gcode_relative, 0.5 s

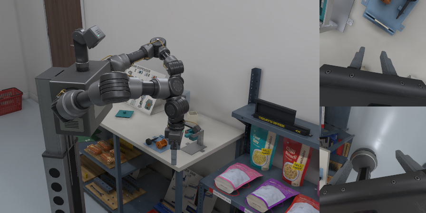R 550 -311 1105, 0 0 -100, 0 -100 0, 110. L 464 350 980, 0 0 -100, -94 34 0, 40. Base. Camera 701 -1533 1854, -16 90 -40, 98 17 0

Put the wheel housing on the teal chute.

T1 G91 G1 X-0.6 Y-0.8 Z0.2
T2 G91 G1 X1.4 Y-1.0 Z0.3
M100 (base) 0.5 0.1 6.8
